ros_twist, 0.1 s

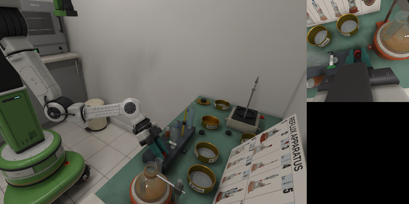R 945 159 77, 71 -4 -71, -5 -100 0, 22. Base. Camera 1154 -251 553, -47 75 -47, 84 54 2

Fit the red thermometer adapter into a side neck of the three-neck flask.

twist: {linear: {x: 0.000, y: 0.006, z: 0.059}, angular: {x: 0.00, y: 0.00, z: 0.00}}
gripper: {position: 0.000}
cmd_vel: {linear: {x: 0.000, y: 0.000}, angular: {z: 0.00}}
